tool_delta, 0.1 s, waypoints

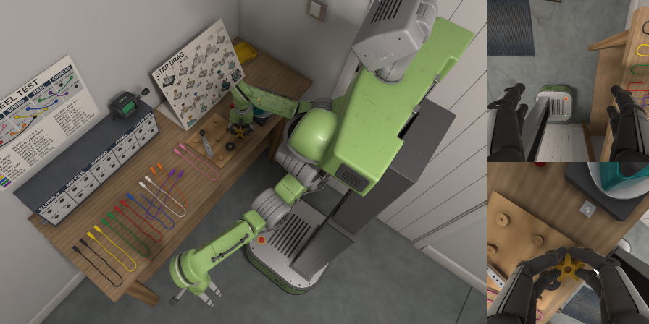R 43 1256 820, 0 100 0, 100 0 -5, 1, tips 19 -8 145, 18 9 145, -18 17 146, -18 -18 146. L -94 1119 166, 0 100 1, -79 -1 62, 126, tips 18 74 147, 18 -74 147, -18 -74 147, -18 74 147. Base. Camera 1309, 4 88 47, 100 -4 0

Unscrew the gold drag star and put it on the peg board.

R501500502500500500499t499506498i500493497m500486495r500512496 L500500500501500501500 B501500500
